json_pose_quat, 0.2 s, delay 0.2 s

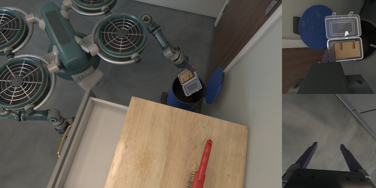R 318 -254 442, 34 -6 -94, 88 -32 34, 80. L 346 615 539, 52 56 -65, -16 -68 -71, 1. Camera 683 42 1643, -31 17 -94, 49 87 0
{"right": {"position": [0.318, -0.254, 0.442], "rotation": [0.125, 0.804, 0.568, 0.122], "gripper": 0.080}, "left": {"position": [0.346, 0.615, 0.539], "rotation": [0.357, -0.890, 0.178, -0.220], "gripper": 0.001}}

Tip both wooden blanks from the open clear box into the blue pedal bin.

{"right": {"position": [0.318, -0.253, 0.442]}, "left": {"position": [0.378, 0.628, 0.546], "rotation": [0.485, -0.809, 0.227, -0.244], "gripper": 0.000}}
